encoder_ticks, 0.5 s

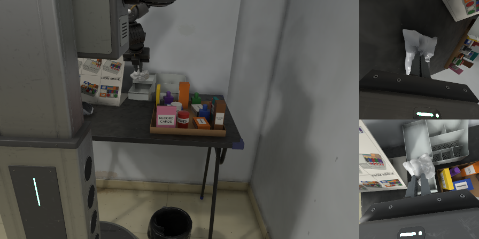R joints 100 12 -128 125 -70 -47 25, 514 -158 911, 61 -2 -79, -2 -100 0, 10. L joints 61 44 -105 115 -27 -15 -36, 377 117 775, 4 -62 -79, 6 -79 62, 2. Torso joints 758. Base. Camera -674 -302 1193, 91 -5 -41, -2 -100 6
3183,2183,591,3467,1254,1519,2333,10,2739,2553,848,3351,1736,1882,1637,2,758,0,0,2048

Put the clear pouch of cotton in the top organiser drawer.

3156,2180,579,3438,1257,1502,2333,8,2739,2552,848,3351,1736,1883,1637,0,758,0,0,2048
